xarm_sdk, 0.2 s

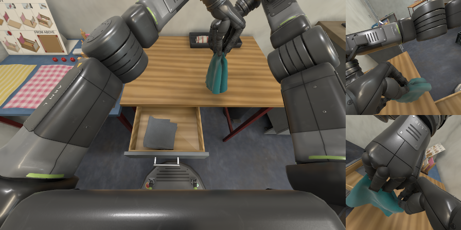R 610 -187 993, -22 2 -98, 5 100 1, 0, tips 16 37 124, 23 50 126, 4 49 125, -13 47 122, -28 49 110. L 519 -186 1037, -22 -1 -98, -4 100 0, 0, tips 14 -34 125, 22 -48 125, 4 -50 126, -13 -47 121, -28 -48 109. Base. Head 0 54. Camera 121 -3 1289, 49 0 -87, 0 -100 0
right.set_servo_cartesian([610.5, -186.7, 993.2, 179.2, -12.7, 177.1])
right.set_gripper_position(0)
right.move_thumb(15.5, 37.1, 124.0)
right.move_index(22.6, 49.8, 125.5)
right.move_middle(3.7, 48.8, 125.4)
right.move_ring(-12.7, 47.3, 121.8)
right.move_little(-27.7, 49.1, 109.6)
left.set_servo_cartesian([519.5, -185.8, 1037.3, -179.8, -12.8, -177.8])
left.set_gripper_position(1)
left.move_thumb(14.4, -33.6, 125.3)
left.move_index(21.6, -47.6, 124.7)
left.move_middle(4.0, -49.8, 126.0)
left.move_ring(-12.5, -46.9, 121.5)
left.move_little(-28.0, -48.5, 109.3)
base.move(0.0, 0.0, 0.0)
head.move(0.0, 54.4)

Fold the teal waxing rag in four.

right.set_servo_cartesian([610.7, -186.7, 992.9, 179.7, -12.8, 177.0])
right.move_thumb(16.9, 51.6, 119.1)
right.move_index(20.5, 40.3, 122.3)
right.move_middle(4.6, 45.2, 123.6)
right.move_ring(-12.7, 48.1, 121.6)
right.move_little(-27.7, 49.5, 109.6)
left.set_servo_cartesian([520.0, -186.5, 1037.0, -179.8, -12.6, -177.8])
left.set_gripper_position(0)
left.move_thumb(16.4, -53.4, 118.6)
left.move_index(20.1, -40.3, 122.0)
left.move_middle(4.3, -45.4, 123.6)
left.move_ring(-12.5, -46.6, 121.3)
left.move_little(-27.9, -49.2, 109.3)
base.move(-0.1, 0.0, 0.0)
